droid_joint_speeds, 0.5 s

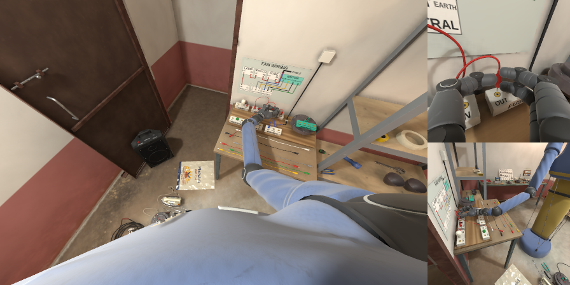R joints 26 -2 15 56 40 3 88, 970 -585 872, 60 -78 -16, -79 -61 3, 3, tips 0 -15 159, 15 10 160, -15 12 161. Torso joints 933. Base. Camera 126 -10 1734, 53 -4 -85, -8 -100 0

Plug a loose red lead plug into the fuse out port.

[0.02, 0.00, 0.02, -0.08, -0.01, 0.06, 0.03, 1.00, 0.000, 0.000, 0.000, 0.000, 0.000, 0.000, 0.000, 0.000, 0.000, 0.000, 0.000, 0.000, 0.000]
